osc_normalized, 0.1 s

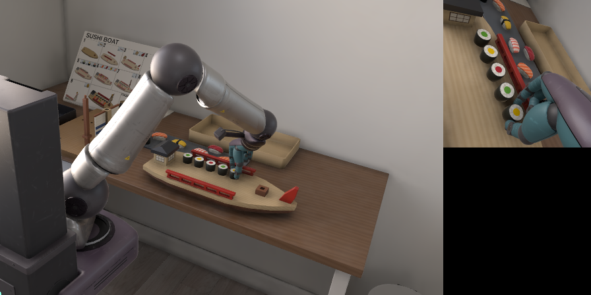R 512 -169 67, 0 0 -100, 75 67 0, 13, tips 15 28 125, 15 68 125, 6 44 69, -10 41 61, -22 40 56. Base. Camera -534 -589 721, 81 37 -46, 46 -88 10

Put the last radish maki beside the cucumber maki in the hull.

[0.002, -0.001, -0.001, 0.000, 0.000, 0.000, 0.59, 0.000, -0.008, 0.000, 0.000, 0.008, 0.001, 0.000, 0.000, 0.000, 0.000, 0.000, 0.000, 0.000, 0.000, 0.000, 0.000, 0.000, 0.000]
